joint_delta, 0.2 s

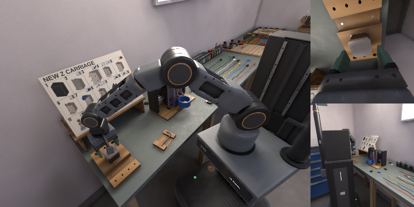R joints 24 46 77 0 56 47, 565 -225 109, 1 0 -100, 95 32 1, 73. Torso joints 480. Base. Camera 509 241 637, -30 -74 -61, -90 43 -8

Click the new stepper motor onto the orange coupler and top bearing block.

R500508511500481500500 B500500500
